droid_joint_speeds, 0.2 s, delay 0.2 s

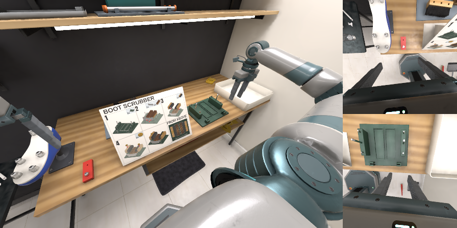R joints 99 97 -87 97 90 -101 10, 378 -707 180, 0 0 -100, -19 -98 0, 56. L joints 109 45 -85 122 -68 99 -101, 466 199 290, 0 0 -100, 0 -100 0, 128. Torso joints 661. Base. Camera 118 -51 590, 60 -41 -69, -57 -83 0

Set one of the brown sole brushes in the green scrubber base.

[0.00, 0.03, 0.00, 0.00, 0.00, 0.01, -0.03, 0.56, 0.02, -0.02, 0.01, 0.03, 0.02, 0.00, 0.05, 0.00, 0.000, 0.203, 0.125, 0.00]
